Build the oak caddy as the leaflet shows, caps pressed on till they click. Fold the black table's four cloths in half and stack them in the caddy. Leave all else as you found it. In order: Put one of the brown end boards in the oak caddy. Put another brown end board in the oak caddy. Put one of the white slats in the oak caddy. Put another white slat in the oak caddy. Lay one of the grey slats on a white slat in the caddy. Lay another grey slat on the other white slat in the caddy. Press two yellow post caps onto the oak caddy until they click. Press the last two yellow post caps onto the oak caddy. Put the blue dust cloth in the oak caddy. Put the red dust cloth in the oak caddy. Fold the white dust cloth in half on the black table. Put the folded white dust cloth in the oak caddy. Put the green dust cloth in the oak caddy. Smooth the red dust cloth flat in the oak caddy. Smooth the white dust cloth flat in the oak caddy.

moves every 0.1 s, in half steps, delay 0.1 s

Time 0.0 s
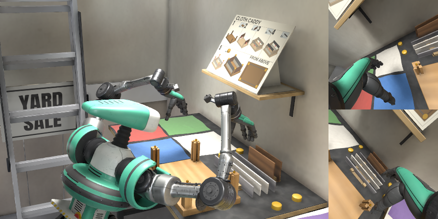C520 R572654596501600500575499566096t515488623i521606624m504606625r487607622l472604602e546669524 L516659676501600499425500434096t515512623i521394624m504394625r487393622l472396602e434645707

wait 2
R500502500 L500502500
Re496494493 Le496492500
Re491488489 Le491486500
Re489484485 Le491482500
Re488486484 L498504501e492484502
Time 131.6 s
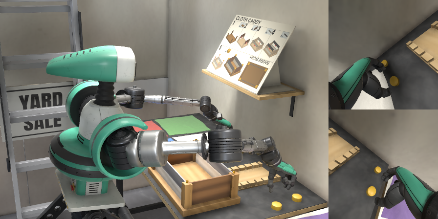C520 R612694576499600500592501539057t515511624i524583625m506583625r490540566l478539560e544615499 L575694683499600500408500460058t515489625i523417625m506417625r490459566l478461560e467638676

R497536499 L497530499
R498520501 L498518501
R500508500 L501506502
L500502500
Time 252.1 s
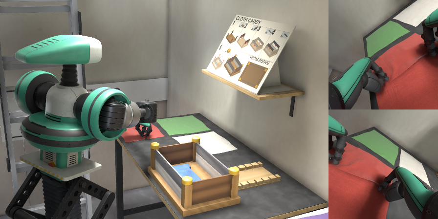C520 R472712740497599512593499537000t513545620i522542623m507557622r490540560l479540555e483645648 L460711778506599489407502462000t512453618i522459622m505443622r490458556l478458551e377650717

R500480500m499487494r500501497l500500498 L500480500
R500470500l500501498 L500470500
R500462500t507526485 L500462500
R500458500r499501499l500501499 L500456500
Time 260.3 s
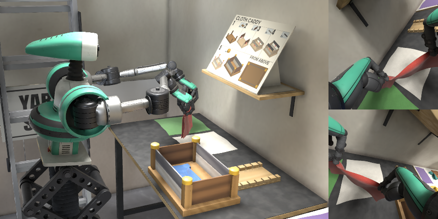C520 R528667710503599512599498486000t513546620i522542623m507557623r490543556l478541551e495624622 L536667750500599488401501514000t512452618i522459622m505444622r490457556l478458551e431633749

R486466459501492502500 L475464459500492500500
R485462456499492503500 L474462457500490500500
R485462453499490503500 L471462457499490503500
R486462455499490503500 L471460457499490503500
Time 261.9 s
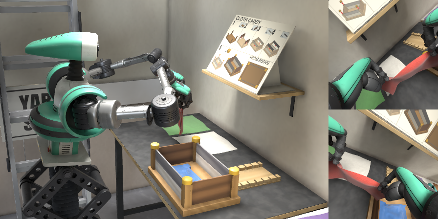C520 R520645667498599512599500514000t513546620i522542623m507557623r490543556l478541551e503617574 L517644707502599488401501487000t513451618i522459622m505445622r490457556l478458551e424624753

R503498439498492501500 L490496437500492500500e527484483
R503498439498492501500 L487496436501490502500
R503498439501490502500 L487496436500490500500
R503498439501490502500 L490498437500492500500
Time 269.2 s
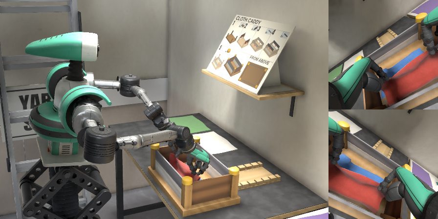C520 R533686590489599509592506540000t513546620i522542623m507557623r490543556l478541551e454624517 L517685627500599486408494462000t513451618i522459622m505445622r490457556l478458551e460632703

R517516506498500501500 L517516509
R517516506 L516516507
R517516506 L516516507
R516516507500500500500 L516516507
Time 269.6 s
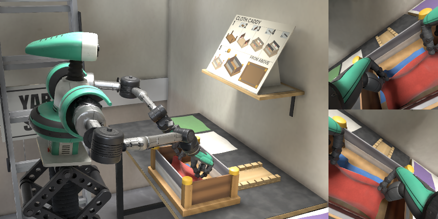C520 R537689591489599508591507540000t513546620i522542623m507557623r490543556l478541551e459625519 L520689629498599486408493462000t513451618i522459622m505445622r490457556l478458551e460634703

R516516507 L516516507498500501500e498518497
R516516507 L516516507e496524497
R516516507498500501500 L516516507e497522495
R516518505 L516518507500500500500e499516494
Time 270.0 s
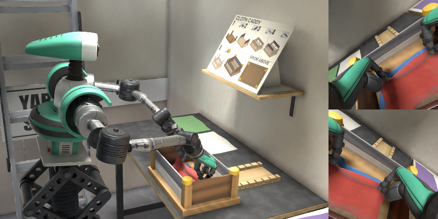C520 R540693593488599508591508540000t513546620i522542623m507557623r490543556l478541551e463626521 L524692630498599485408492462000t513451618i522459622m505445622r490457556l478458551e460637702

R516516507 L516516507
R516516507 L516518507
R516516507 L515516506
R515514506 L512514505500500500500
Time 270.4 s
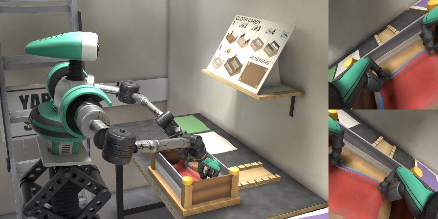C520 R544697595488599507591509540000t513546620i522542623m507557623r490543556l478541551e467628523 L528696632497599485408492462000t513451618i522459622m505445622r490457556l478458551e459640702

R512512505 L509510504
R508508502 L506508503
R504504503 L504504503
L503502501
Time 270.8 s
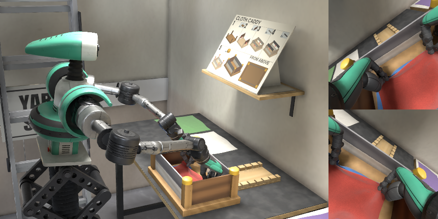C520 R546699596488599507591508540000t513546620i522542623m507557623r490543556l478541551e470629525 L529699633497599485408492462000t513451618i522459622m505445622r490457556l478458551e459641701

R500500500
hold
R499500498501500502500
hold
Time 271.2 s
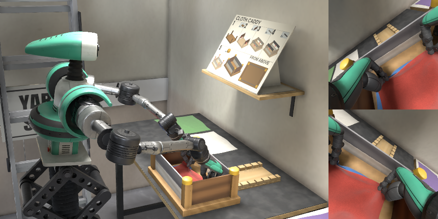C520 R546700596488599507591508540000t513546620i522542623m507557623r490543556l478541551e470629525 L530699633497599485408492462000t513451618i522459622m505445622r490457556l478458551e459641700

R500498500
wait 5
Rt506522488i496490495m498488495r500500501l500500501 Lt506485492i496509495m501507496r500500501l500500501
Rt504506497i501503500m498497499r500498503l500500503 Lt504500500i501496501m501499500r500501502
Rt503486503i503522504m499508502r500498505l501498507 Lt502518506i502480504m501489503r500501505l501502505
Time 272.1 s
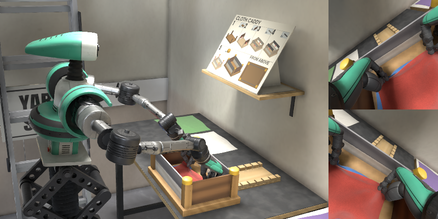C520 R546700596487599508591509540000t513546620i522542623m507557623r490543556l478541551e470629525 L530699633497599485408492462000t513451618i522458623m506445622r490457556l478458551e459641700

Rt502479504i502523502m500512502r500498508l500499505 Lt501525506i502478502m500486503r500502505l501503507
Rt503475505i501521502m501513502 Lt502524506i501478502m500488503r500501504
Rt500487502i499511500m500506501r500500504l500500502 Lt501512502i500487500l500501504
Rr500500502 Li499494500r500500502
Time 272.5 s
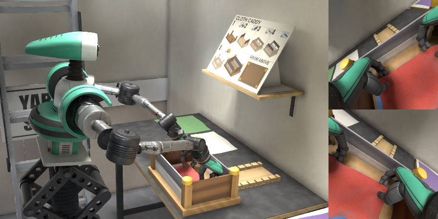C520 R546700596487599508591509540027t515525624i524566625m506570625r490540564l478540557e470629525 L530699633497599485408492462026t515474624i524435625m506431625r490459562l479461558e459641700

Rt500501500m500499500 Lr500500502
Rl501500501 Lr500500502
Lr500500502
hold
Rl500499501 Lr500501501
Lr500501501
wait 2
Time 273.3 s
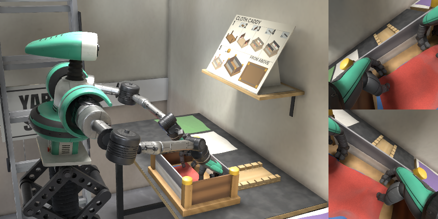C520 R546700596487599508591509540030t515524625i524569626m506569625r490540566l478539560e470629525 L530699633497599485408492462030t515476624i523431625m506430625r490460566l478461559e459641700

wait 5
R498490501 L498492501
R498480501 L498482501
R497470499 L499470498
R497462499 L499460498
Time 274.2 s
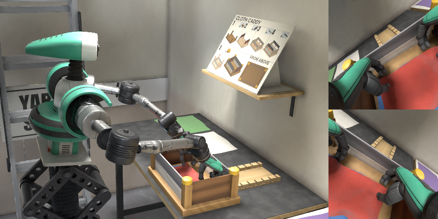C520 R546697596487599508591509540030t515524625i524569626m506569625r490540566l478539560e470629525 L530696633497599485408492462030t515476624i523431625m506430625r490460566l478461559e459641701

R497454499 L496454497501502502500
R496450500 L495450498
R495450498501500497500 L495448498502500499500
R495450498 L495448498e504470503
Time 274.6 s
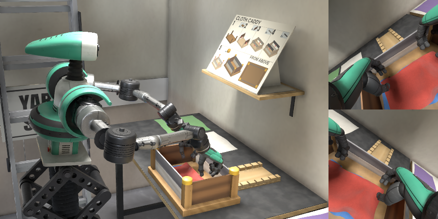C520 R545687595488599508591508540030t515524625i524569626m506569625r490540566l478539560e468627524 L529686632497599486408492462030t515476624i523431625m506430625r490460566l478461559e460637701

R494448497501500497500 L494450497501500497500
R494448497501500497500 L495450498
R493448499503500496500 L494450497501500497500e503464501
R494452497 L495450498e503452501
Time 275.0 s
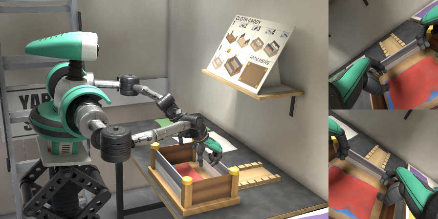C520 R544676595490599508592506540030t515524625i524569626m506569625r490540566l478539560e465626522 L528675632499599486408494462030t515476624i523431625m506430625r490460566l478461559e460631702

R494456497502500499500 L495456498501498497500e502462499
R495464498502500499500 L496464497
R497474499501500497500 L496474497502500499500
R498484501 L497484499
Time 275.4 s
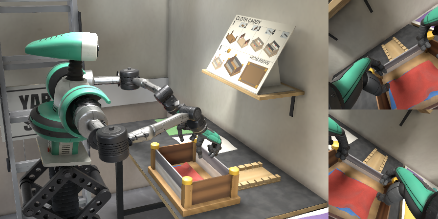C520 R543667594492599510592504540030t515524625i524569626m506569625r490540566l478539560e463625521 L527666631501599487408496461030t515476624i523431625m506430625r490460566l478461559e461624702

hold
L500498500
hold
hold
R500498512t500498500i500502500m500502500 L500498512t500503500i500497500m500498500
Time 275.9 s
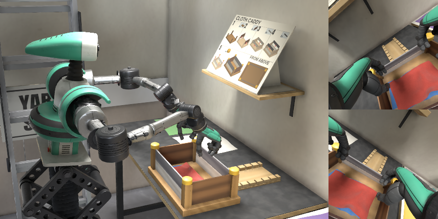C520 R543666594492599510592503540030t515524625i524569626m506569625r490540566l478539560e463625521 L526665631501599488408496462030t515476624i523431625m506430625r490460566l478461559e461623702

R500498525t500492500i500508500m500508500 L500498525t500508500i500491500m500492500
R501498543t500487500i500513500m500513500 L502500545499500498500t500513500i500486500m500487500
R501498559t500488500i500512500m500511500 L501500559t500511500
R502498570 L502498570i500494500
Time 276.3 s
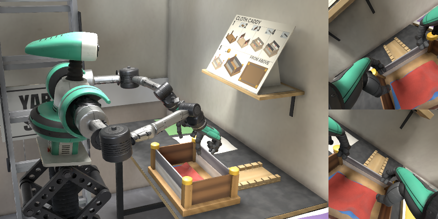C520 R543666599492599510592503540044t515518625i524576626m506577625r490540566l478539560e466625523 L527665636501599488408497462045t515483624i524423625m506423626r490460566l478461559e460623707

R503500574501500497500 L503498574e479496560
R502498577m500501500e549500534 L502498577502500499500
R502498577 L502498577
R503496574 L501498575
